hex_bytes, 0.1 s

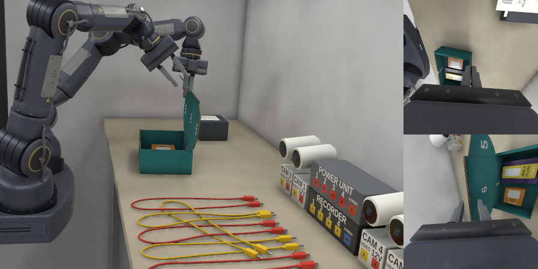R -53 199 1432, 67 74 8, -73 68 -9, 32. L -32 275 1590, -4 98 -20, 97 9 21, 2. Base. Camera 466, 2 25 97, 100 -7 0

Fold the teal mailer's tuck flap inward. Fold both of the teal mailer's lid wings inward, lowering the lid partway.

8F782E7B77807D380FB188057FD7FF7F97FC803FFF800800800
